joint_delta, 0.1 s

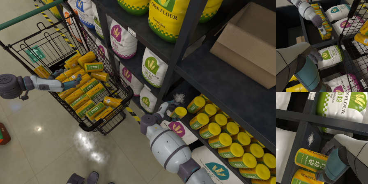R joints 70 46 -94 99 -13 -81 38, 723 -334 818, 34 -84 -43, 93 37 0, 51, tips 21 23 153, 30 95 155, 5 94 155. L joints 38 85 -51 133 -12 -13 6, 576 281 1032, 92 4 -39, -4 100 2, 90, tips 22 -3 153, 30 -113 155, 5 -114 154. Torso joints 528. Base. Camera 349 -226 1675, 42 19 -89, 44 -90 2

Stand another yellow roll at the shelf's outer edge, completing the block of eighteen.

R504493502445503537500485t500523495i500488498m500491498 L498501502501495501505501t500500500i500500500 B500500500
